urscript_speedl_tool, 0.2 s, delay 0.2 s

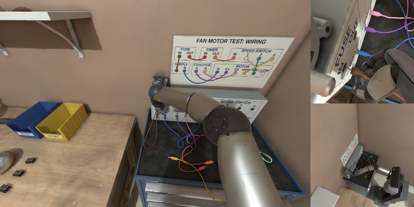R 9 440 524, -42 63 65, 71 67 -19, 1, tips 13 29 89, 15 48 91, 5 38 52, -8 36 47. Base. Head 6 38. Camera 1530, 0 61 79, 100 0 0

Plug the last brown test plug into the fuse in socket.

speedl(in_tool([-0.010, 0.002, -0.006, 0.00, 0.00, 0.00]), a=5)
rq_move(255)
set_thumb([-0.006, -0.027, 0.015])
set_index([-0.007, 0.024, 0.017])
set_middle([0.000, 0.000, 0.000])
set_ring([0.000, 0.000, 0.000])
set_base([0.000, 0.000, 0.00])
set_head([0.00, 0.00])
